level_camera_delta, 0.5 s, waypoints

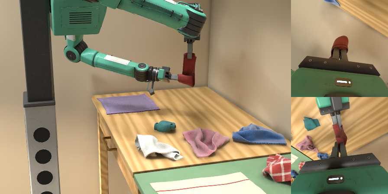R 209 413 1974, -1 100 -2, 22 2 98, 6. L 185 526 1976, 97 10 -21, 16 38 91, 4. Base. Camera 846, 0 30 95, 100 0 0

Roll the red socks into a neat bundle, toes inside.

R498510500500500500499 L500500500466496508498 B500500500
